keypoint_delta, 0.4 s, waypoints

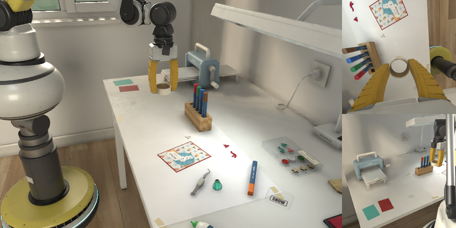R -26 382 913, -1 100 0, -95 -1 -32, 53. Camera 1280, 0 46 89, 100 0 0

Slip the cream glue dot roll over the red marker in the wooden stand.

R618477565498500500507502503
